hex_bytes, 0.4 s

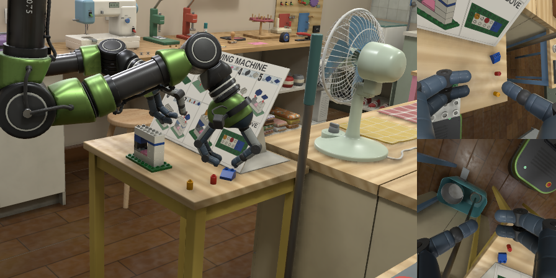R 60 416 1083, -1 100 0, -97 -1 24, 22, tips 0 -20 130, 12 19 130, -12 19 130. L -49 407 1376, 66 75 -8, 50 -51 -71, 41, tips 0 29 129, 12 -28 130, -12 -30 131. Base. Camera 1323, 2 32 95, 100 -6 0

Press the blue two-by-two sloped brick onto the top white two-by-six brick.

800800800800800800D3B80080080080080080080080080086B90490776CB3E686AA58008008008007FE7F4800800800800800800
